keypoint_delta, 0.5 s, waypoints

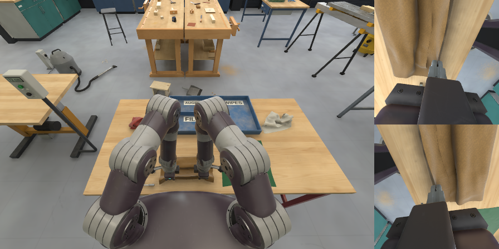R 81 829 282, 0 100 0, -1 0 100, 2. L -86 827 276, 0 100 -1, 1 -1 -100, 2. Base. Head 0 52. Camera 1666, 0 79 61, 100 0 0

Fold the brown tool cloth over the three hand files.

R496477533508498488508501479 L504478534495497478495501487 B500500500
